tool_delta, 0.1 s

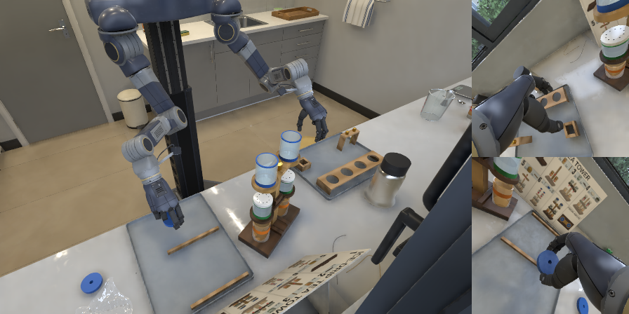R -206 663 504, 0 100 -1, 60 -1 -80, 51, tips 14 14 124, 24 79 125, 6 80 125, -10 42 56, -22 42 51. L 271 567 814, 0 100 0, -64 0 77, 72, tips 15 -3 124, 24 -90 125, 7 -90 125, -10 -40 66, -22 -40 59. Base. Camera 800, -1 64 77, 100 1 0

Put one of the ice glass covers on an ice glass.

R544504451501500496486t501518497i499491499m500491498r500502499l501499501 L500500500500500500499t500500500i500500500m500500500r500500500l500500500 B500500500
